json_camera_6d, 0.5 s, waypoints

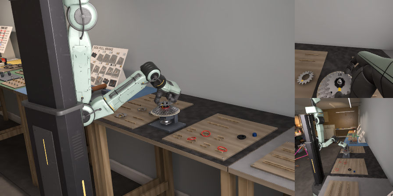R 91 18 1849, -12 73 67, 92 -18 36, 38, tips 20 17 142, 20 95 143, 8 54 75, -13 51 67. Base. Camera 691, -8 -95 -29
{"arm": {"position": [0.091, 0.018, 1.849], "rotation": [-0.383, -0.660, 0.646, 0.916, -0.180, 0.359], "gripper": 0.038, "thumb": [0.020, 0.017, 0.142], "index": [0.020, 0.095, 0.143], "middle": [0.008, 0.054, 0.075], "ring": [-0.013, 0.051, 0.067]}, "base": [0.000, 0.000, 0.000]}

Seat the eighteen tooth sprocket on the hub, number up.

{"arm": {"position": [0.091, 0.022, 1.850], "rotation": [-0.383, -0.660, 0.646, 0.916, -0.180, 0.359], "gripper": 0.023, "thumb": [0.020, 0.024, 0.141], "index": [0.021, 0.088, 0.142], "middle": [0.008, 0.053, 0.076], "ring": [-0.013, 0.050, 0.067]}, "base": [0.000, 0.000, 0.000]}
